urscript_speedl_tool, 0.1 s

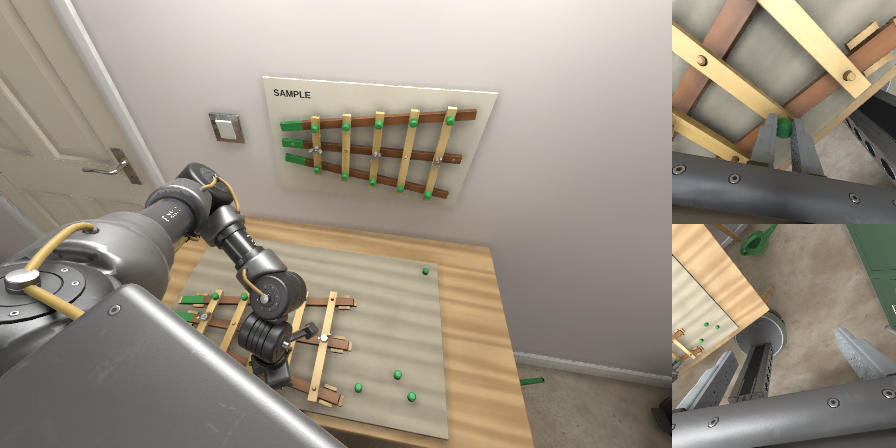R 519 242 65, 0 100 0, 84 0 -54, 110. L -125 730 223, 0 100 0, 30 0 -95, 16. Base. Head 33 47. Camera 781, 0 73 69, 100 0 0

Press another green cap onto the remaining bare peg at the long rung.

speedl(in_tool([0.000, 0.000, 0.000, 0.00, 0.00, 0.00]), a=5) # right
rq_move(0) # right
speedl(in_tool([0.001, -0.001, 0.011, 0.00, -0.02, 0.00]), a=5) # left
rq_move(185) # left
set_base([0.000, 0.000, 0.00])
set_head([0.00, 0.00])
